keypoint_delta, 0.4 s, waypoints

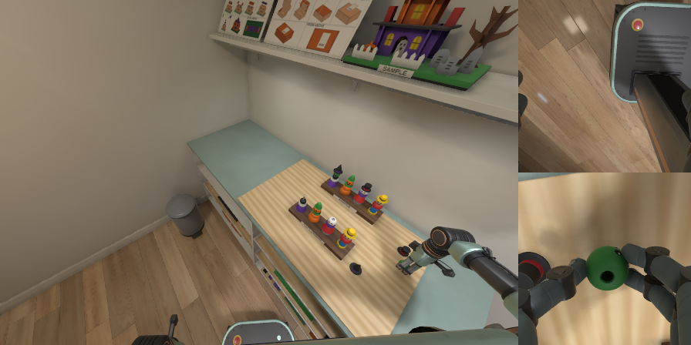R 586 753 225, 0 100 0, -83 0 -56, 26, tips 0 -21 145, 12 21 146, -12 22 147. L -255 808 -20, 0 100 0, 100 0 4, 126, tips 0 75 145, 12 -74 147, -12 -74 147. Base. Camera 1614, 0 71 70, 100 0 0

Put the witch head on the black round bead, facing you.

R426464579490501487511501511t500512496i500491497m500490497 L499500501500501501500501498 B500500500
